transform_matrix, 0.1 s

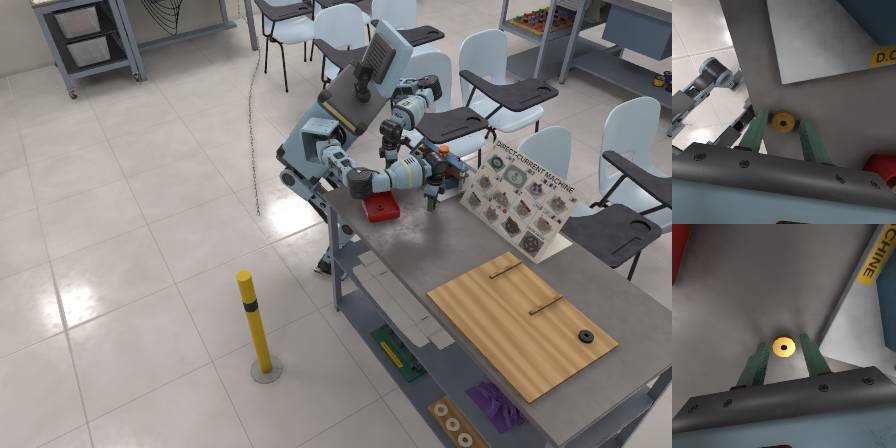R 579 -267 20, 0 0 -100, 4 100 0, 44. L 329 -104 20, 0 -1 -100, 54 -84 1, 44. Base. Camera 956 -1867 1395, -34 66 -67, 91 42 -4
right matrix: -0.999 0.042 -0.001 0.579 0.042 0.999 0.001 -0.267 0.001 0.001 -1.000 0.020; gripper: 0.044
left matrix: 0.841 0.541 0.003 0.329 0.541 -0.841 -0.007 -0.104 -0.001 0.008 -1.000 0.020; gripper: 0.044
base: 0.000 0.000 0.000

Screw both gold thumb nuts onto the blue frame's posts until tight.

right matrix: -0.999 0.043 0.000 0.578 0.043 0.999 0.001 -0.267 0.000 0.002 -1.000 0.015
left matrix: 0.841 0.540 0.004 0.328 0.540 -0.841 -0.007 -0.105 -0.001 0.008 -1.000 0.016
